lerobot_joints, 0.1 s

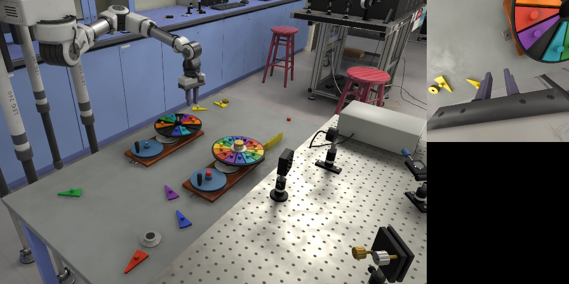R joints -102 98 102 109 -94 -76 17, 549 360 88, 0 0 -100, -37 -93 0, 26. Torso joints 635. Base. Camera 1212 -791 693, -37 77 -52, 89 45 2
{"j1.pos": -102.3, "j2.pos": 97.9, "j3.pos": 102.5, "j4.pos": 108.7, "j5.pos": -93.8, "j6.pos": -75.7, "j7.pos": 16.6, "grip.pos": 24, "t1.pos": 635.5, "forward.pos": 0.0, "left.pos": 0.0, "turn_left.pos": 0.0}

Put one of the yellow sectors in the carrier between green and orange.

{"j1.pos": -103.8, "j2.pos": 95.6, "j3.pos": 103.3, "j4.pos": 101.7, "j5.pos": -93.1, "j6.pos": -76.0, "j7.pos": 47.3, "grip.pos": 24, "t1.pos": 635.6, "forward.pos": 0.0, "left.pos": 0.1, "turn_left.pos": 0.0}
